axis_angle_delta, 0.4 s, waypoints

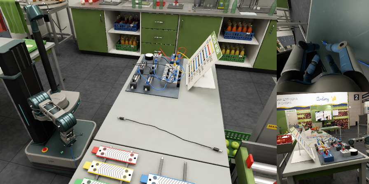R 97 -49 323, -47 64 -61, -31 -77 -56, 35, tips 0 -27 157, 27 0 157, 0 27 157, -27 0 157. Base. Camera 871 -1044 1584, -14 80 -59, 99 17 -1

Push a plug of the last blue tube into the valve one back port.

position: -1.1 1.5 -0.2; rotation: 0.80 0.40 -0.45 1.9; gripper: 3.5; index: 0.0 0.0 0.0; middle: 0.0 0.0 0.0; ring: 0.0 0.0 0.0
base: 0.0 0.0 0.0
